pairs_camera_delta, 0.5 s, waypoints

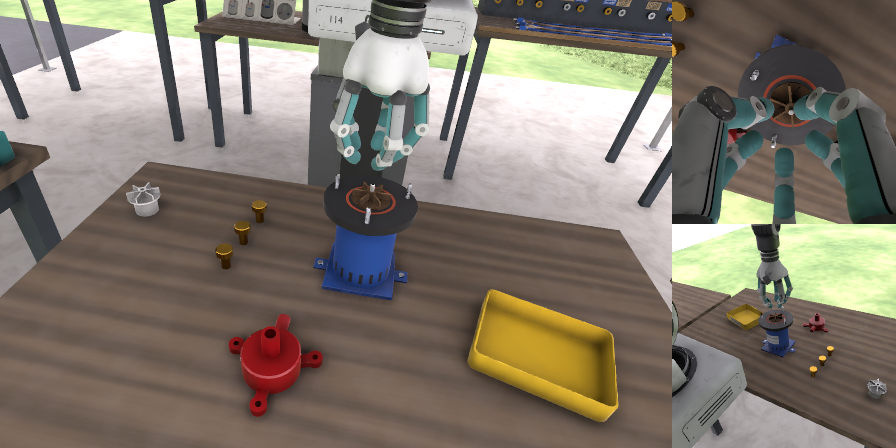R 48 -100 557, -11 77 63, 77 47 -44, 39, tips 0 -27 146, 26 -9 146, 16 23 146, -16 22 146, -26 -8 147. Base. Camera 475, 7 -79 -60

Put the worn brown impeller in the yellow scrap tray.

position x=-4 y=+42 z=+34 rotation rx=+0.2 ry=+0.2 rz=-0.1 grip=+1 thumb thumb_x=+0 thumb_y=+0 thumb_z=+0 index index_x=+0 index_y=+0 index_z=+0 middle middle_x=+1 middle_y=+0 middle_z=+0 ring ring_x=+0 ring_y=+0 ring_z=+0 little little_x=+0 little_y=+0 little_z=+0 | base forward=+0 left=+0 turn_left=+0.0
